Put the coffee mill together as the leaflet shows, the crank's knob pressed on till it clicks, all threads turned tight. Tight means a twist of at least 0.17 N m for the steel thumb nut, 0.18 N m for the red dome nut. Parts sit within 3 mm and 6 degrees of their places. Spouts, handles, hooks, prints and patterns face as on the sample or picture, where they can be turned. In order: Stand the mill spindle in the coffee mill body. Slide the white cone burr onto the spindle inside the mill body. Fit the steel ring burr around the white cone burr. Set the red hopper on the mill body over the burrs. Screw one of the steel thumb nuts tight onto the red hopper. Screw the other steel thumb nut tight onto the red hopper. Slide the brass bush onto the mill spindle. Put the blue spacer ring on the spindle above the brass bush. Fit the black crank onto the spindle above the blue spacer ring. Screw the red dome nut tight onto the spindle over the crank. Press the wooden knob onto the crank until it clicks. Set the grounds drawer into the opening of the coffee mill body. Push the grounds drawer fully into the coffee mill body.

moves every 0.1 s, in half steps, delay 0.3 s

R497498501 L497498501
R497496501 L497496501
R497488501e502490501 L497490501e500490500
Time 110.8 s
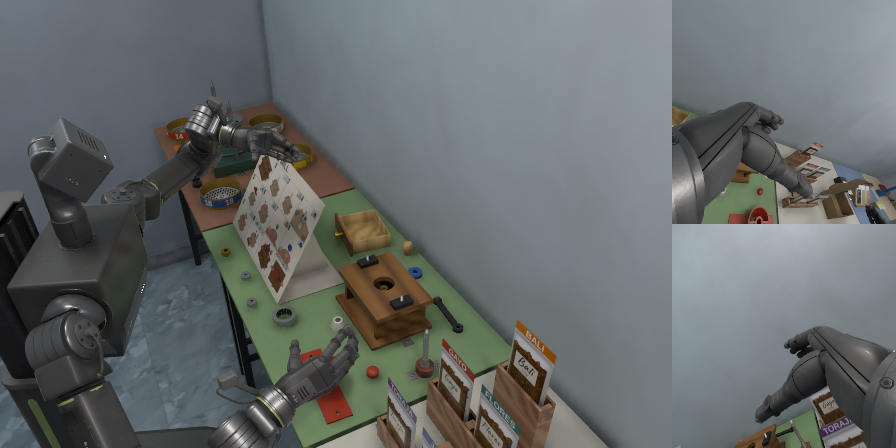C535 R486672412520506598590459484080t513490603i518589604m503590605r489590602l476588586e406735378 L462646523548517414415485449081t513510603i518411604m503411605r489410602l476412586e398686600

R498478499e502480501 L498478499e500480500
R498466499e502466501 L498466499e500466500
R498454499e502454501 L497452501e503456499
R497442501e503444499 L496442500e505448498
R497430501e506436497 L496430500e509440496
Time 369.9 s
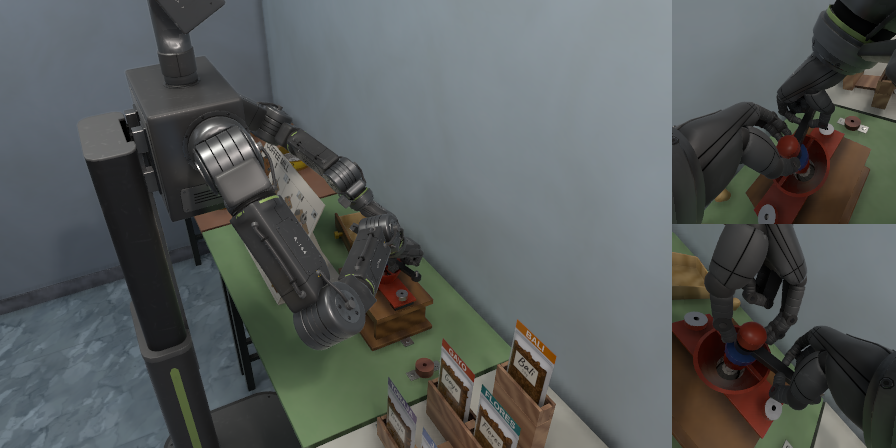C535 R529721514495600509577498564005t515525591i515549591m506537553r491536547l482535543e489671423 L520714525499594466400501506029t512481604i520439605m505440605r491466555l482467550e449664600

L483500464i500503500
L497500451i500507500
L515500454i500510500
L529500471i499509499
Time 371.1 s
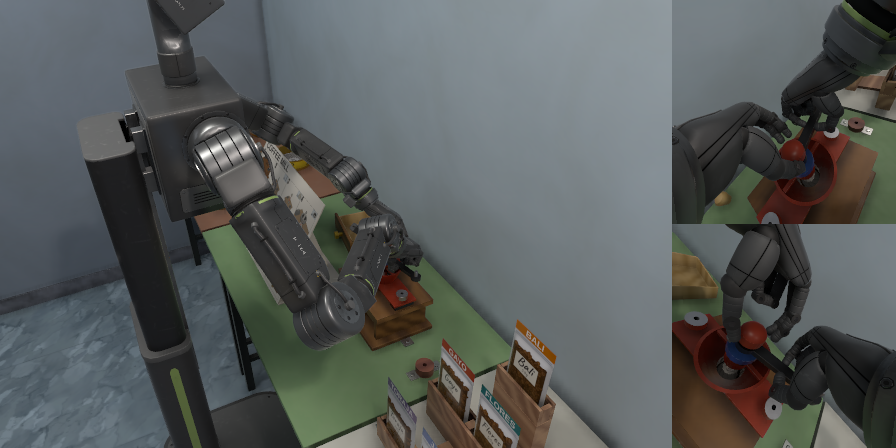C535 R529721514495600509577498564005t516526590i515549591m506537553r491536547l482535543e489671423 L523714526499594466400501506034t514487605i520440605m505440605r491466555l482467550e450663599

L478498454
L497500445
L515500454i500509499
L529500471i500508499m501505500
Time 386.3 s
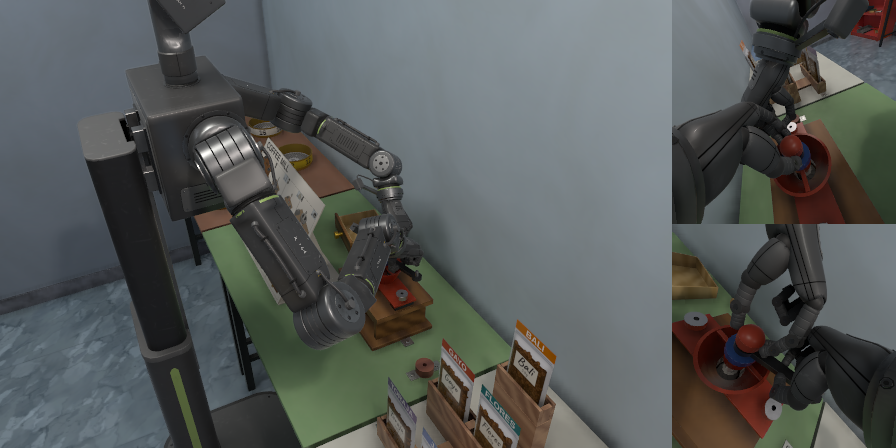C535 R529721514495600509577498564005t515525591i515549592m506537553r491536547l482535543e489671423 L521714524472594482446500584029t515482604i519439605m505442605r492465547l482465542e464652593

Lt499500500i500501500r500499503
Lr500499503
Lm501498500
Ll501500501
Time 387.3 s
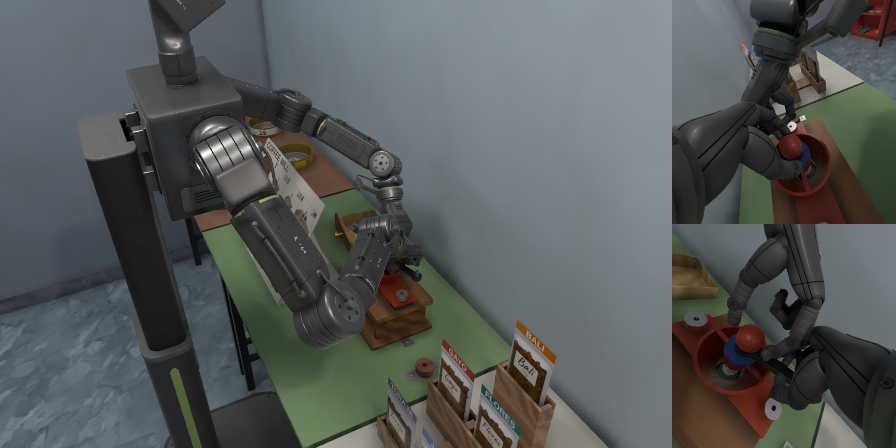C535 R529721514495599509577498564005t515525591i515549592m506537553r491536547l482535543e489671423 L521714525472594482446500584038t513486604i520435605m506435605r492466555l482467550e464652593

L493500502500458500500t501488497i500506499m499506498r500500499l500500499
L493500502500454500500t500498500i500501500m500502500r499500500l500499500
L494498500500452500500t501489497i500506499m500507498r500500499l500499499e492478529
L492498498500452500500t500503501i500500501m500498501r500500501l500500501
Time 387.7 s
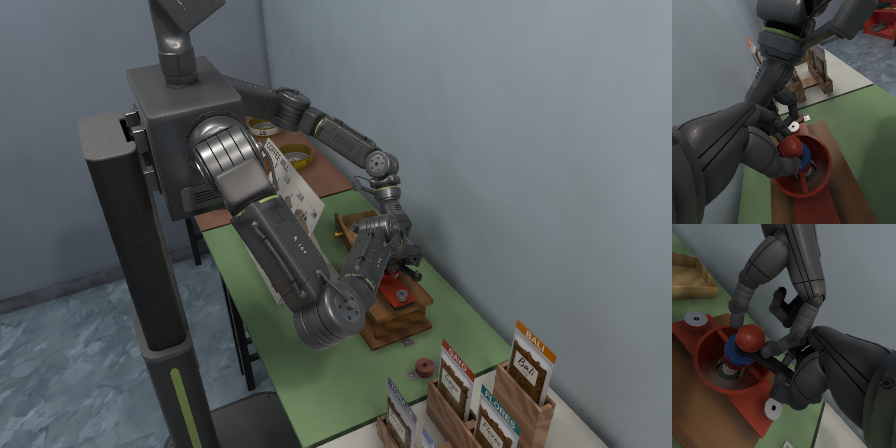C535 R529721514495599509577498564005t515525591i515549592m506537553r491536547l482535543e489671423 L521714524473594478438501579030t513482604i520439605m506440605r492466555l483467550e462652595

L492498498498452499500t500504501
L492498498498452499500i500499501m500496501
L492498498498452499500m500498500
L492496498498454499500t501500500
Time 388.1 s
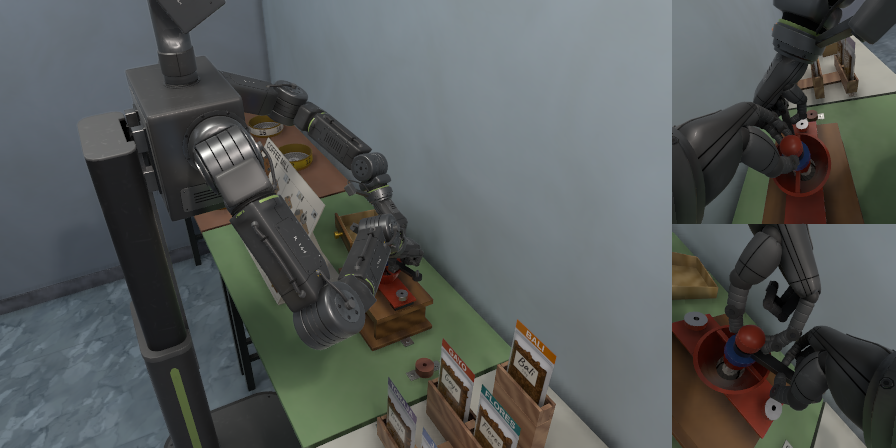C535 R529721514495600509577498564005t514525591i515549592m506537553r491536547l482535543e489671423 L521714525480594473421500561023t512478604i520441605m505443605r492466555l482467549e461649600

L494496500499458498500t500499500
L496498499499470498500i500500499
L498498501
hold
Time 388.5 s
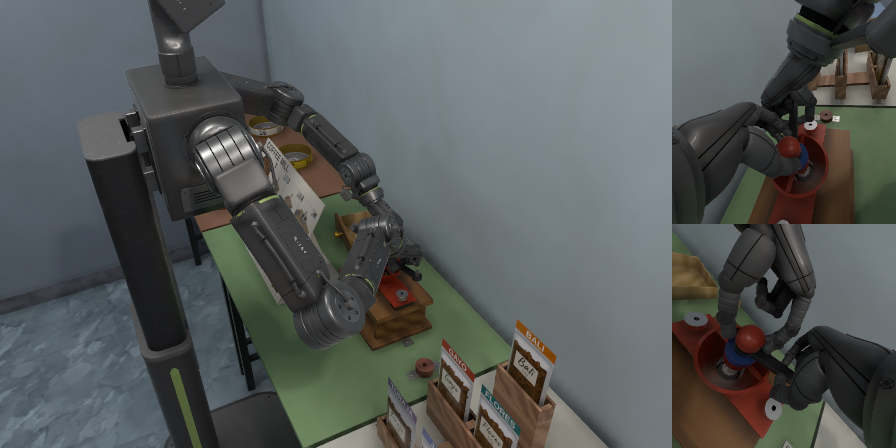C535 R529721514495600509577498564005t514525591i515549592m506537553r491536547l482535543e489671423 L520714524487594469408500539029t513482605i520440606m505440605r492466556l482467550e457652602

Lt500496500i500503500m500502500
Rt502507496i501494497 Lt500494500i500504500m500505500
Li500504500
Lt500498499i499500500m501500500
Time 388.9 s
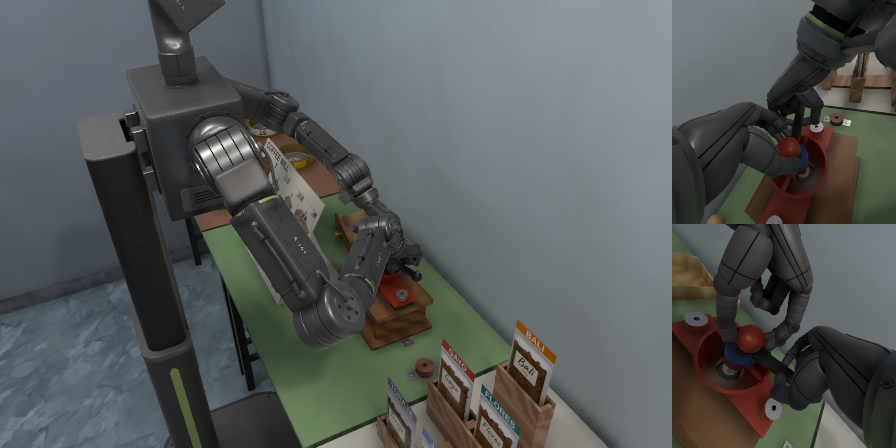C535 R529721514495600509577498564005t514525591i515549592m506537553r491536547l482535543e489671423 L520714524492594467404501527028t513481605i520440605m505440605r492466556l482467550e454656602

Lt501487496i499505499m500504498r500500499l500500499
Lt502475491i498511497m500510496r500500497l500500498
Lt504468487i498516495m499515494l501500498
Lt504470488l501500498
Lm499515494r500500498l501500498
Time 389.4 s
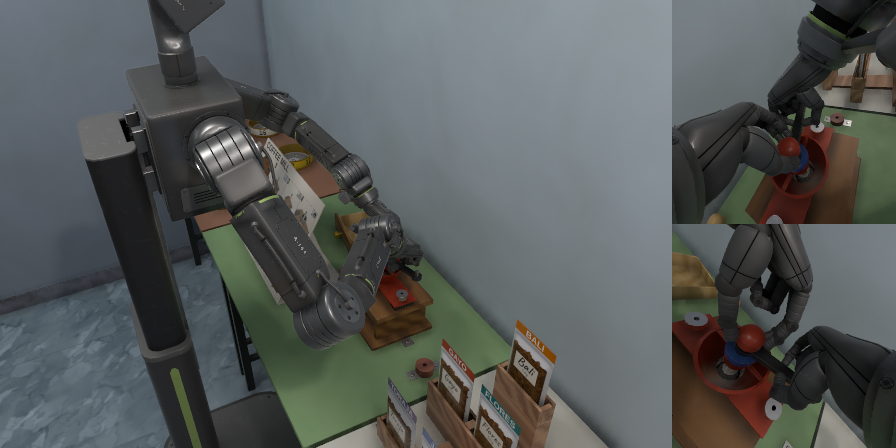C535 R529721514495600509577498564005t515526590i515549592m506537553r491536547l482535543e489671423 L520714524492594467404501527024t512479605i520442605m506442605r492466556l482467550e454656602

L498498499500506500500t502478493i499511497m500512496r500500498
L498498499500514500500t502479493i499510497m500511496r500500498l500500498
L498500499500526500500r500500498l500500498
L500500500500536500500r500500498e536450498
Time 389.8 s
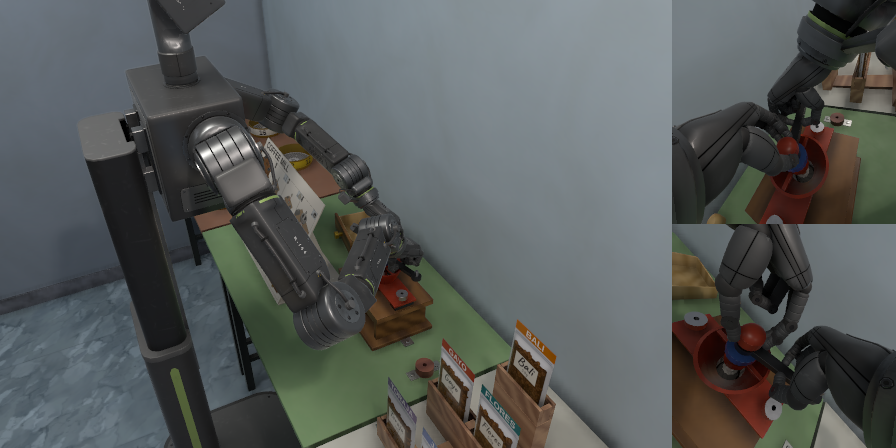C535 R529721514495600509577498564005t515526590i515549592m506537553r491536547l482535543e489671423 L520714524492594467404501527021t513477604i520444605m505442605r492466553l483467548e454656602

L500500500500542500500t501475491i499511497m500512496r500500498l500500498
L502498501500544500500t501474490i498512496r500499498l500499498
L502498501500544500500t500472489i498513496m500512496
L502498501500544500500t499470487i498515495m500512495
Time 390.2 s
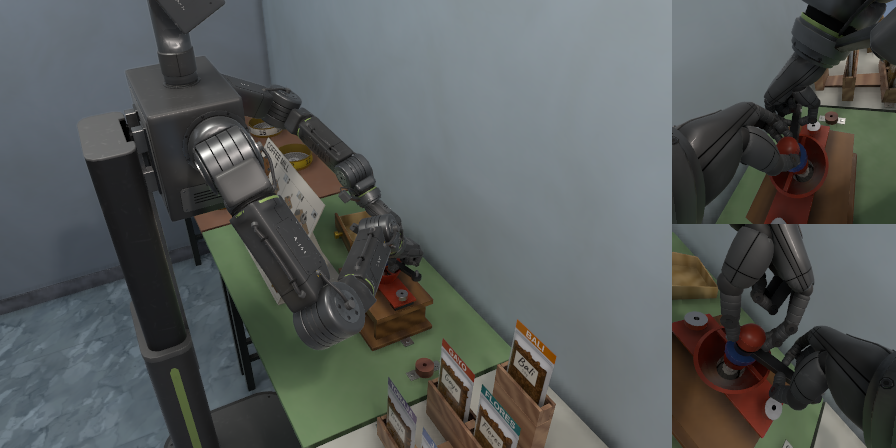C535 R529721514495600509577498564005t515526590i515549592m506537553r491536547l482535543e489671423 L520714524488594468407501537021t514477605i520443605m505443605r492467550l482467545e457652602

L501498498500546500500r499499499l500499499
L499498498500546500500
L499498498500548500500t496470487m501511496
L497496495500546500500
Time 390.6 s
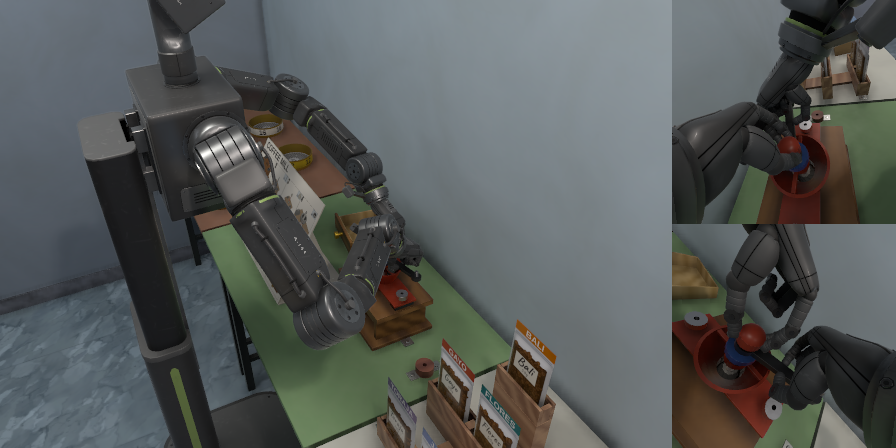C535 R529721514495600509577498564005t516526590i515549592m506537553r491536547l482535543e489671423 L521714524481594472418500557020t516477605i519444605m504445604r492466548l482466544e462646601

L497496495498542499500t493470487m501509497r500499499l500499500
L495496496498534499500
Lt491470486
L494496498500514500500
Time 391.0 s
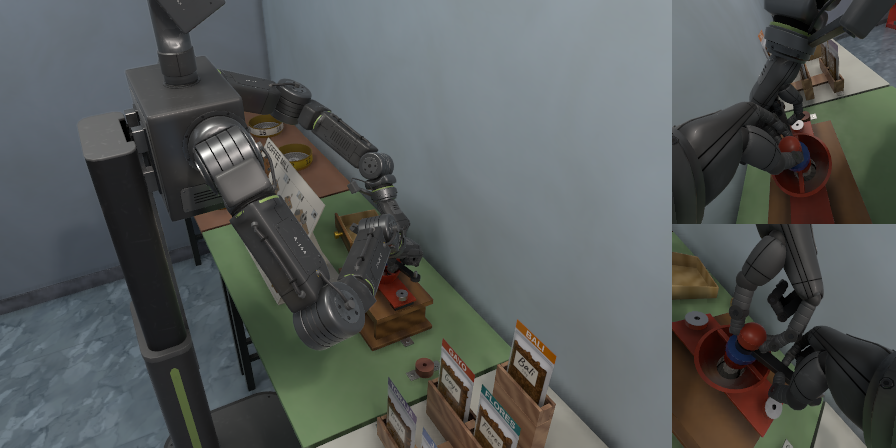C535 R529721513495600509577498564005t516525590i515549592m506537553r491536547l482535543e489671423 L521714525475594478434500575020t519477605i519444605m504446603r491465547l482465543e463648597

hold
Lt490470486i499513496
Rt499507497
Lt489470486i500513496
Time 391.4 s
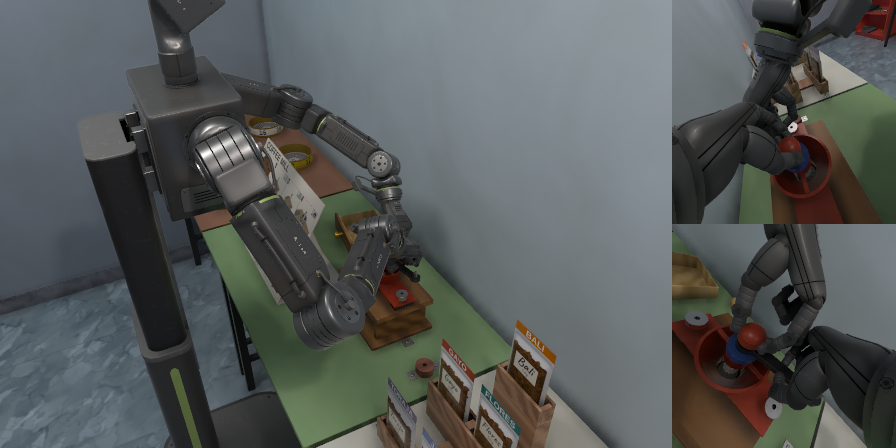C535 R529721513495600509577498564005t516525590i515549592m506537553r491536547l482535543e489671423 L521714524472594481444501583020t519477605i519444605m504445604r491464547l482465543e464650594

Lt493476491i500510497m501507498
Lt496492498i500504499m500503499
Lt501501500i499499500m500500499
Lt500501500i499498500m500499500
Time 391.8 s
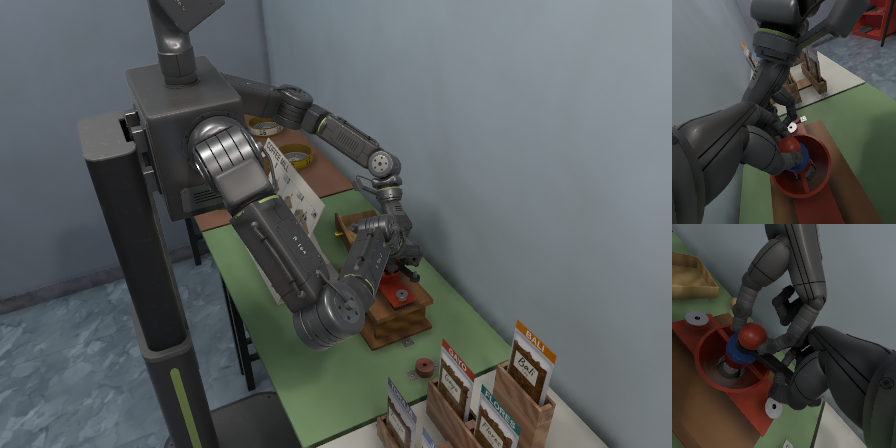C535 R529721513495600509577498564005t516525591i515549592m506537553r491536547l482535543e489671423 L521714524472594481446501584020t518477605i519444605m504445604r491464547l482465543e465650594

Lt500501500i500498500m500498500
Lt499502499i500498500m500497500
Lt498507499i500495500m500494500r500501501l500501501
Lt496508499i500493500m501490501r500502503l500500502
